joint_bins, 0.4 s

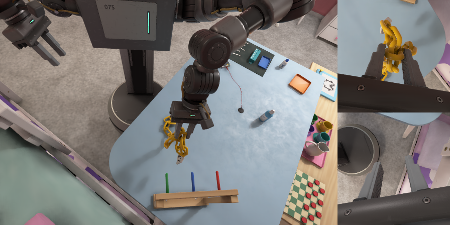R joints -11 139 44 135 -33 37 -72, 368 -194 360, 16 37 -91, 99 -12 12, 36. L joints 132 28 -125 111 -54 9 -7, 574 194 242, 37 -11 -92, 0 -99 11, 28. Torso joints 630. Base. Camera 774 89 793, -45 10 -89, 4 99 9

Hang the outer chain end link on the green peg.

128 129 128 128 128 128 128 84 119 85 125 71 116 154 103 0 128 128 128 128
